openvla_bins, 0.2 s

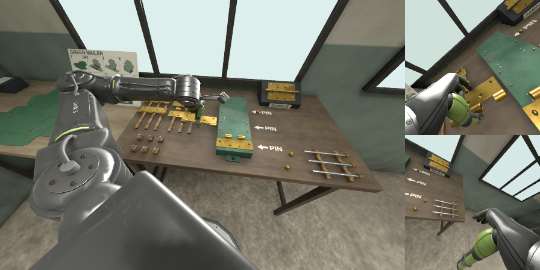R 476 107 178, 0 65 76, 60 -61 52, 96, tips 15 -12 123, 21 106 124, 4 106 125, -13 107 122, -28 104 102. L -14 -69 586, 0 66 75, -12 75 -66, 37, tips 15 -11 125, 15 -83 125, 6 -45 63, -10 -42 56, -22 -42 51. Base. Head 37 50. Camera 1322, 0 -64 -77

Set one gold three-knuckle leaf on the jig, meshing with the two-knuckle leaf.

128 128 128 128 128 128 255 128 128 128 128 128 128 128 128 128 128 128 128 128 128 128 165 136 122 128 128 128 58 128 128 128 128 128 128 128 128 128 128 128 128 128 128 128 128 128 128 128 128
